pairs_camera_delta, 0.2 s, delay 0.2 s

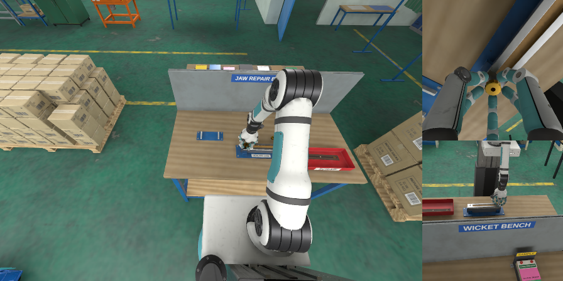R 232 25 1005, 0 56 83, -34 78 -53, 36, tips 0 -26 147, 24 -8 147, 15 21 147, -15 21 147, -24 -8 147. Base. Camera 944, 0 -56 -83

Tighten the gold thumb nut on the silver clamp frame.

position x=+0 y=+0 z=+0 rotation rx=-0.1 ry=+1.0 rz=+1.4 grip=-24 thumb thumb_x=+0 thumb_y=+7 thumb_z=+0 index index_x=-7 index_y=+3 index_z=+0 middle middle_x=-4 middle_y=-7 middle_z=+0 ring ring_x=+4 ring_y=-5 ring_z=+0 little little_x=+8 little_y=+3 little_z=+0 | base forward=+0 left=+0 turn_left=+0.0
